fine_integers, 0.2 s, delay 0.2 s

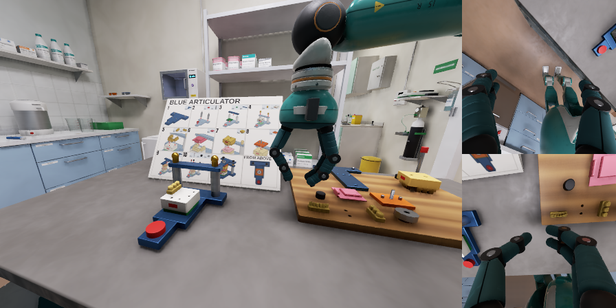R 390 -268 97, 0 1 -100, -65 -76 0, 22, tips 0 -20 145, 12 19 146, -12 19 146. L 398 228 232, 0 0 -100, 0 -100 0, 126, tips 0 75 145, 12 -74 147, -12 -74 147. Base. Head -24 14. Camera 193 -38 207, 88 -39 -25, -41 -91 0
38964,-26820,9729,-29461,10772,45,2198,0,-2024,14534,1151,1878,14649,-1152,1890,14628,39800,22750,23180,31388,43,-25,12610,0,7514,14544,1151,-7407,14654,-1152,-7407,14654,0,0,0,-4192,2504

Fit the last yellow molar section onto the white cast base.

34306,-34953,8610,-29498,10643,31,2184,0,-1966,14528,1152,1890,14644,-1151,1903,14624,39791,22748,23188,31400,44,-21,12610,0,7514,14544,1152,-7408,14653,-1152,-7408,14653,-11,15,0,-4197,2503
